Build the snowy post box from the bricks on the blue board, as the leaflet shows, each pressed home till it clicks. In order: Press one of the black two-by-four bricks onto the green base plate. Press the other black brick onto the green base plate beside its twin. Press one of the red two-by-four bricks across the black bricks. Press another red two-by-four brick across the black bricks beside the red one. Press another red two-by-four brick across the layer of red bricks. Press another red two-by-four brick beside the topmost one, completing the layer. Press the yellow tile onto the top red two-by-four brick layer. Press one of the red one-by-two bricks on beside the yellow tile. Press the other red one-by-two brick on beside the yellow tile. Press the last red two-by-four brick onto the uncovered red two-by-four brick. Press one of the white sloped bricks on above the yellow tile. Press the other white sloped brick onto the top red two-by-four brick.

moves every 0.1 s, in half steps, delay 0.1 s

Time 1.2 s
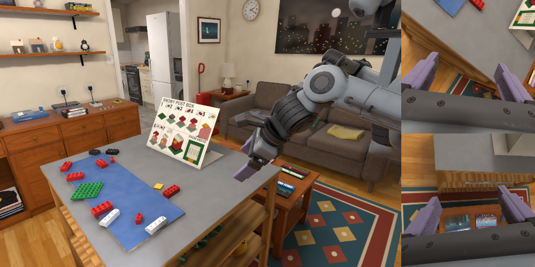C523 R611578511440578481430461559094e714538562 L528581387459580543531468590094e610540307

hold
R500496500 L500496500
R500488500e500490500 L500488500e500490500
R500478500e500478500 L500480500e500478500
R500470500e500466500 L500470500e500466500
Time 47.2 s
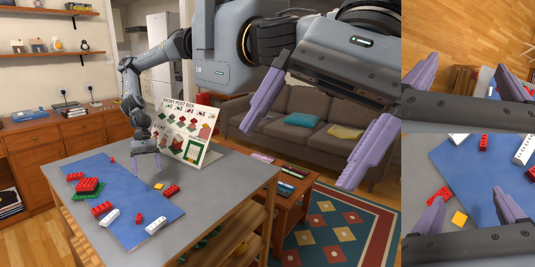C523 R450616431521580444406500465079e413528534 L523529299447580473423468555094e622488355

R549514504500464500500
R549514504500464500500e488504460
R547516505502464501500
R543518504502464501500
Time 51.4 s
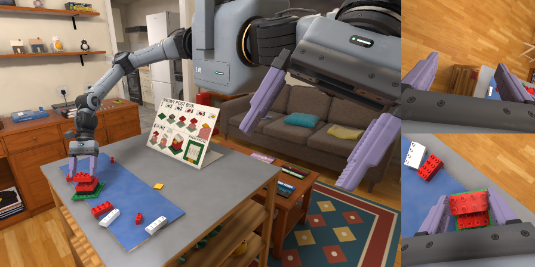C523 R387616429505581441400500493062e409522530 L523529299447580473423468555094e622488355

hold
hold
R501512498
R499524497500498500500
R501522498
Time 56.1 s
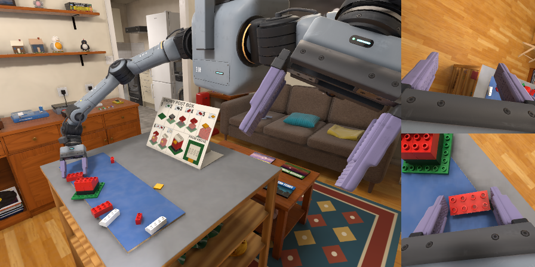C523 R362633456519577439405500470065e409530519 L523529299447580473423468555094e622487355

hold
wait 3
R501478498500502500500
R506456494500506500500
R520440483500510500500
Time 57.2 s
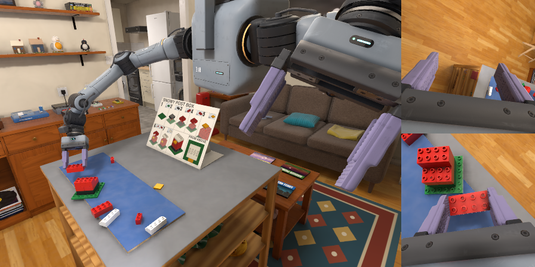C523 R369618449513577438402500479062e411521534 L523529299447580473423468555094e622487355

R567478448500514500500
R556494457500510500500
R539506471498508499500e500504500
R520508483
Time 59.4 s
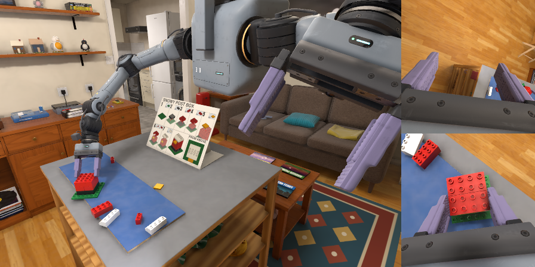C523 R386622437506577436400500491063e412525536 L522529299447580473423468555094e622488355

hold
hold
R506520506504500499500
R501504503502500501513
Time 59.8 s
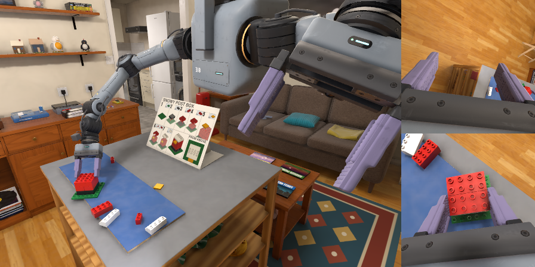C523 R386622437506576436400500491063e413525536 L522529299447580473423468555094e622488355

R500500500
hold
hold
R498496499
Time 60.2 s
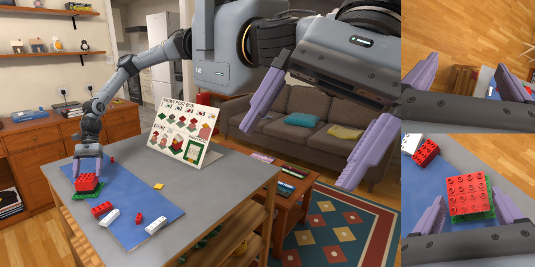C523 R386622437506577436400500491076e412525536 L523529299447580473423468555094e622488355

R498474499500502500500
R500450500
R508426501502506501500
R520410502502510501468
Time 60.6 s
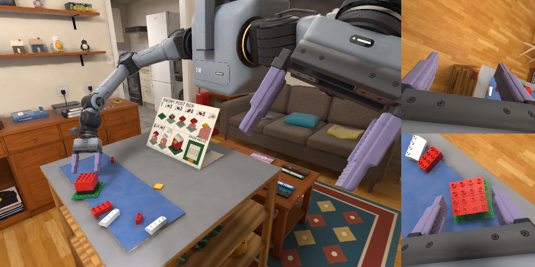C523 R386615437505577436400500493076e413523538 L523529299447580473423468555094e622488355

R539410504502510501500
R559422505503510499500
R578444505503510499500
R590466507503510499500
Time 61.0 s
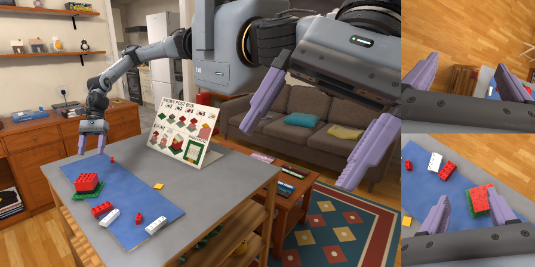C523 R397596438499578437400500501055e416515548 L523529299447580473423468555094e622488355

R599488507502512501500e515492524
R601506508502512501500
R599520507501510498500
R597532507501510498500
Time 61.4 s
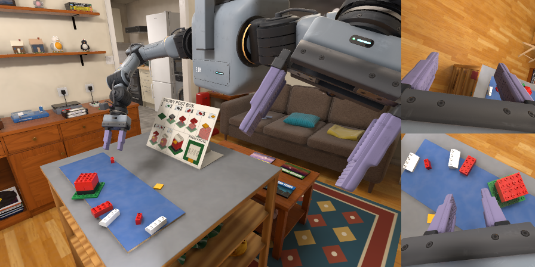C523 R418594439493579439401499510044e420514553 L523529299447580473423468555094e622488355

R594542508503510499500
R590548507503510499500
R584556507502512501500
R580564507500512500500
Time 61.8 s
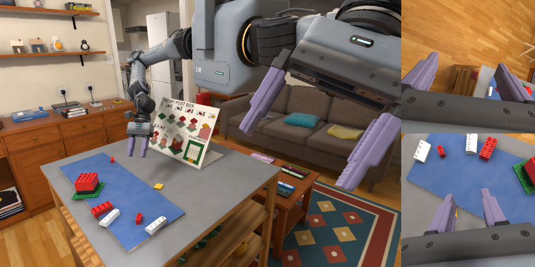C523 R439604441489580441402500518044e421521552 L523529299447580473423468555094e622488355

R571574507501510498500e513566479
R559578507503510499500e513568473
R539570504502508501500e516560476
R522556503500506500500e514544482
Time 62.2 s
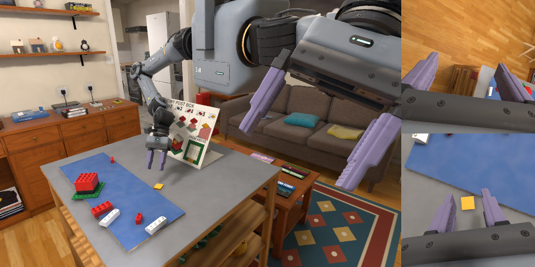C523 R454622443485581444404500527044e424539546 L523529299447580473423468555094e622488355

R506532502500504500500
R500510500
hold
hold
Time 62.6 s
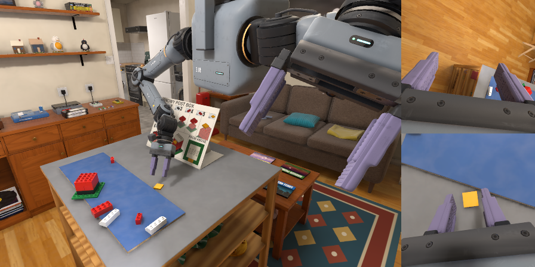C523 R455626443484581444404500528044e425542545 L523529299447580473423468555094e622488355

R496530492500504500500
R494558485500506500500
R498552487500504500500
R497532497
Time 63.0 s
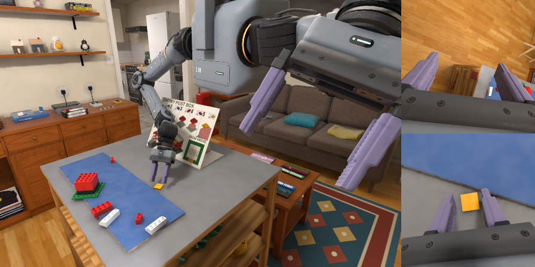C523 R454634441482581444405500531044e426546542 L523529299447580473423468555094e622488355

R499516502
hold
hold
R499500502500500500473
hold
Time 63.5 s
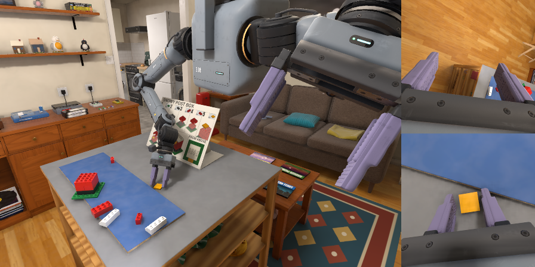C523 R454637441482581444405500531044e427548540 L523529299447580473423468555094e622488355

R500500500
hold
hold
hold
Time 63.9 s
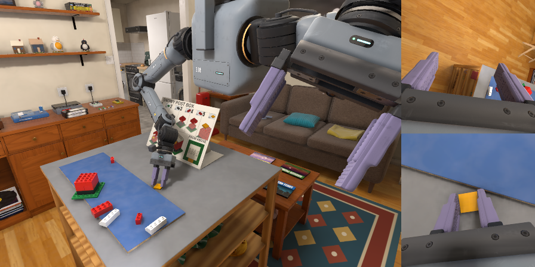C523 R454637441482581444405500531031e427548540 L523529299447580473423468555094e622488355

hold
hold
R496474499500498500500
R492446499500494500500
R472428501500490500500
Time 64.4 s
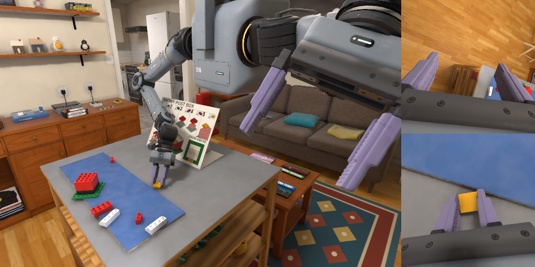C523 R454633441482581444405500530031e426547541 L523529299447580473423468555094e622488355

R449420500500486500500
R429428500500484500500
R415444502500484500500e479424520
R405456502501484498500
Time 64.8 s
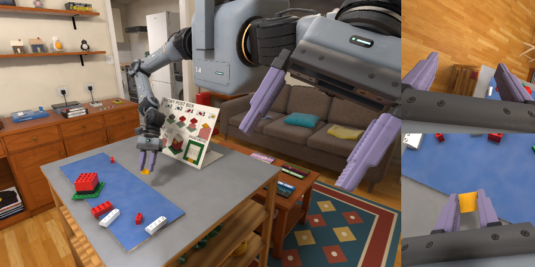C523 R441617441488581442402500520031e422533547 L523529299447580473423468555094e622488355

R399466500501486498500
R399476500502486501500
R396484502502484501500
R394490501500484500500
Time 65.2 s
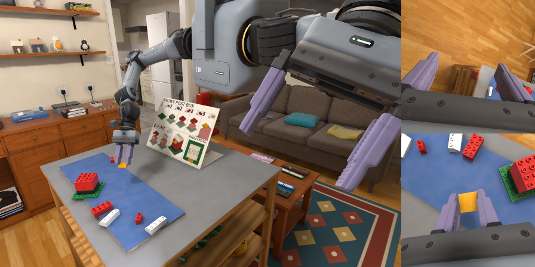C523 R416610441496581442400500507031e419520550 L523529299447580473423468555094e622488355

R395496499500486500500
R397504500500486500500
R399510500500486500500
R420518501500488500500
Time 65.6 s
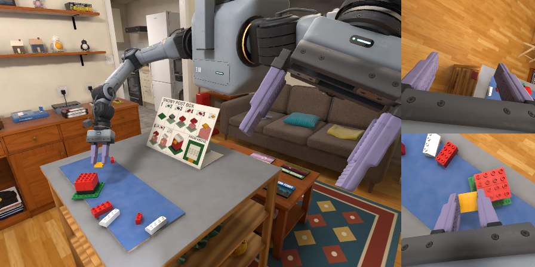C523 R396610441502581441400500497031e416519546 L523529299447580473423468555094e622488355

R445524501499492502500
R474518502501496503500
hold
hold
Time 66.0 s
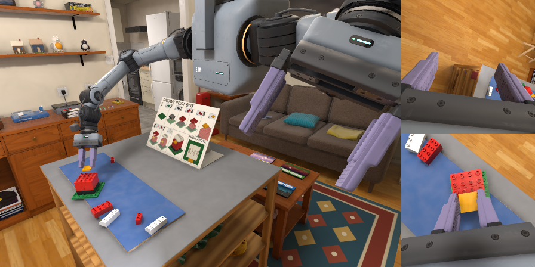C523 R386613441505581442400500491031e413520540 L523529299447580473423468555094e622488355

hold
R500514500
R500524500e497506491
R502522501e495502490
R500512500e497502495
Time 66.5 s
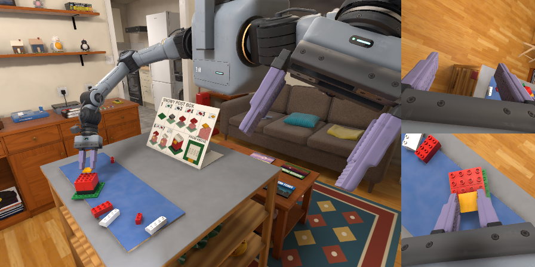C523 R386616441505581442400500492031e413521539 L523529299447580473423468555094e622488355

hold
R500502500
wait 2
R502508501501500498500
R501512503
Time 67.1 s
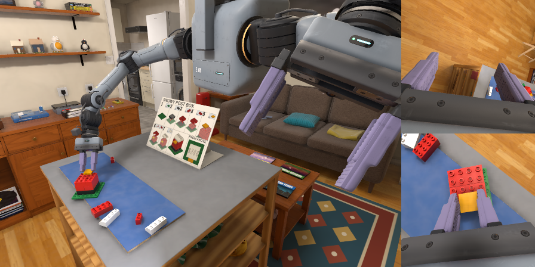C523 R386618441505581442400500492031e412521538 L523529299447580473423468555094e622488355

R503516503
R505516504
R505516504504500499500
hold
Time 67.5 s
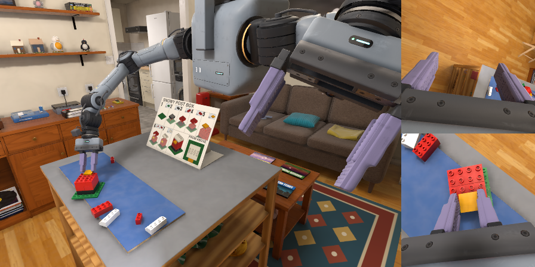C523 R386619441505581441400500491031e413522538 L522529299447580473423468555094e622488355

hold
R501508503500500500500
R500502500500500500513
R500500500
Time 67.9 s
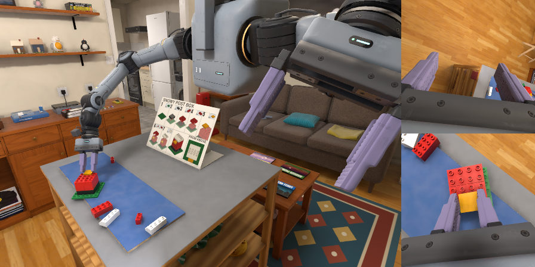C523 R386619441505581442400500491031e412521538 L523529299447580473423468555094e622488355

hold
hold
hold
hold
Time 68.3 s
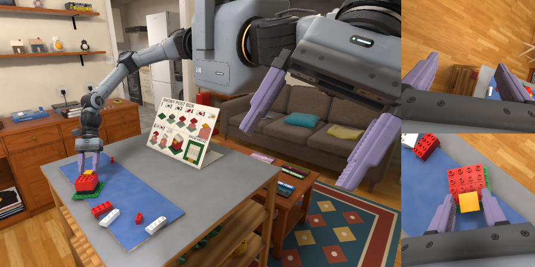C523 R386619441505581442400500491044e412521538 L523529299447580473423468555094e622488355

R500496500
R499480502500504500500
R499464508500510500500
R499466527498520499500
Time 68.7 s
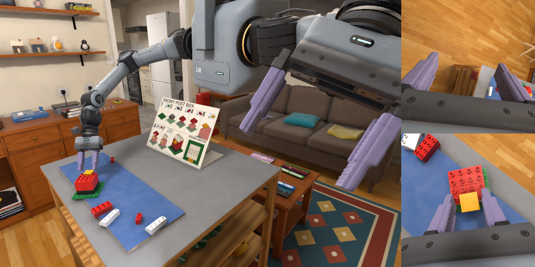C523 R386616442504581442400500494044e413521539 L523529299447580473423468555094e622488355

R502482545498532499503
R505494554500538500500
R503498556499538502500
R502502558497538501500
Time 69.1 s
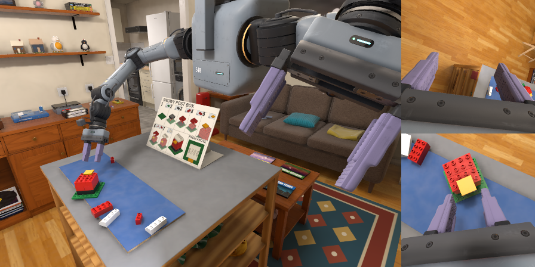C523 R386612452489581442402500518044e418518550 L523529299447580473423468555094e622488355

R504506558498538499500
R505508556500538500500
R503508556500538500500
R504510558498536499500
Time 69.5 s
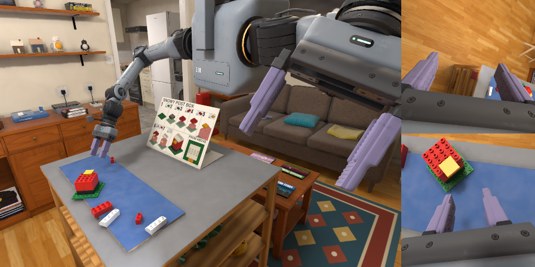C523 R387613464473580447411500546047e426516560 L523529299447580473423468555094e622488355

R504512558499536502500
R504514558499538502500
R505514556499538502500
R505518556500538500500
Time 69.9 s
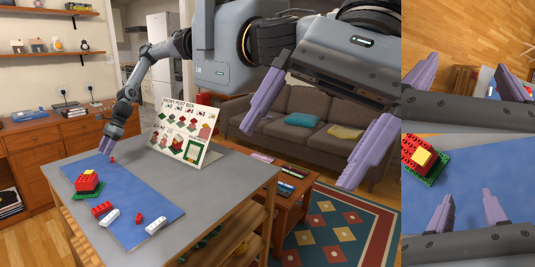C523 R388616478458580457428500570047e432514566 L523529299447580473423468555094e622488355

R503520556500538500500
R503522556499538502500
R504526552499536502500
R504528539500530500500
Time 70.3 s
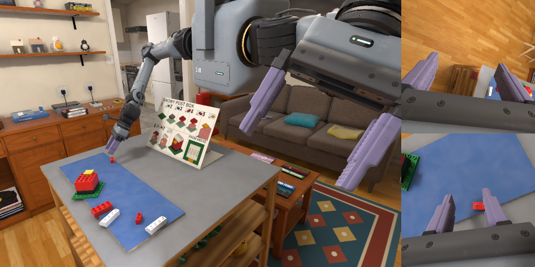C523 R388620490447579470451500587047e435513569 L523529299447580473423468555094e622488355

R503526524500524500500
R501516511
hold
hold
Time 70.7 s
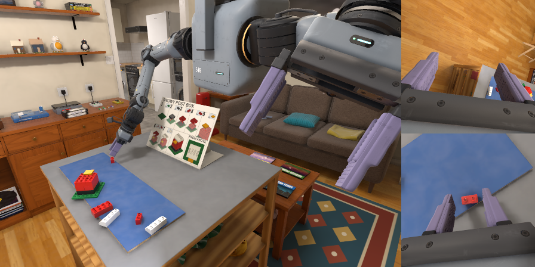C523 R389625495443579478464500593047e434516568 L523529299447580473423468555094e622488355

hold
R491520495
R484540492
R490538492e482524477
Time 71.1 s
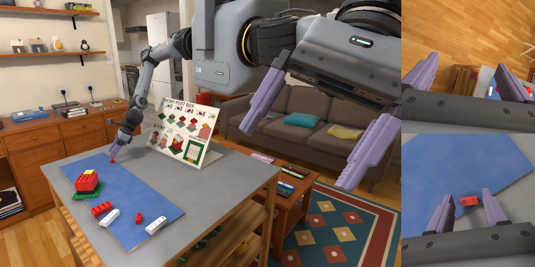C523 R387628494443579478464500593047e433517567 L523529299447580473423468555094e622488355

R498526499499500502470e487514483
R499514502
R501508498
R500502500
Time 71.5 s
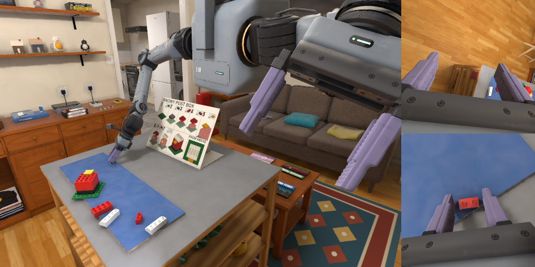C523 R387633494443579478464500593047e431521563 L523529299447580473423468555094e622488355

hold
hold
hold
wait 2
R499476497500504500500
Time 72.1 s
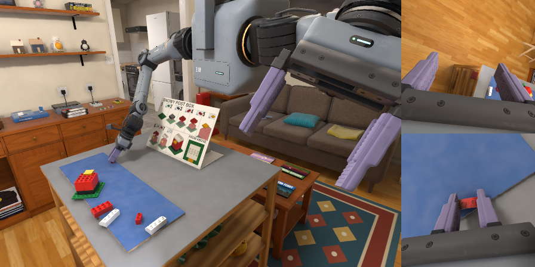C523 R387633494443579478464500593031e430521563 L523529299447580473423468555094e622488355

R497450491500506500500
R493436470501508498500
R491430444500510500500
R489436425500512500500
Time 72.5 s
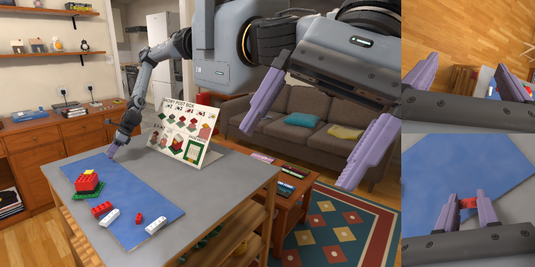C523 R386624491442579480468500595031e431517565 L523529299447580473423468555094e622488355

R488450416501512498500
R484462408502512501500
R482468406502512501500
R481474403500512500500
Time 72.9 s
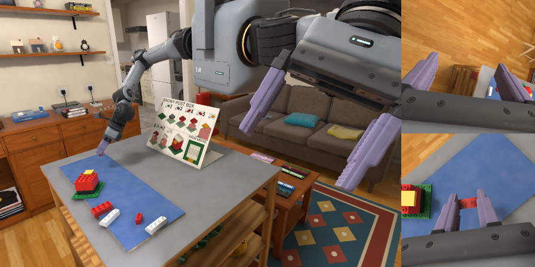C523 R383612473440579485476500597031e423521555 L523529299447580473423468555094e622488355

R484482402500514500500e448544382
R484490400500514500500e456542372
R484496402500512500500e469536376
R488506422502510501500
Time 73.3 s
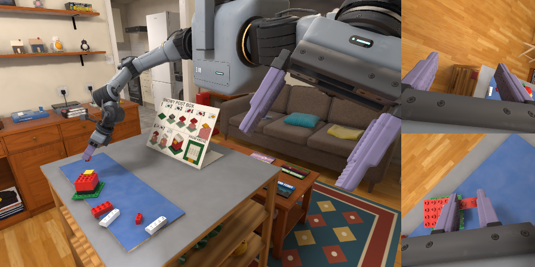C523 R380607451439579491486501599031e412530531 L523529299447580473423468555094e622488355

R493512443502508501500
R497510472
R499502491
hold
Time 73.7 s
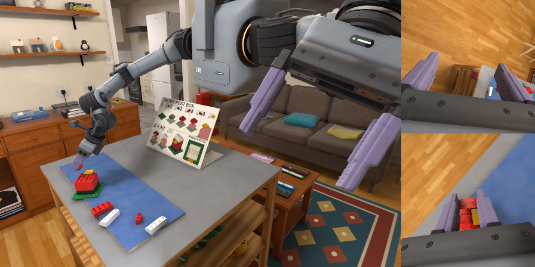C523 R378609438438579495491500600031e410535514 L523529299447580473423468555094e622488355

hold
R500518500
R502532501
R504530499
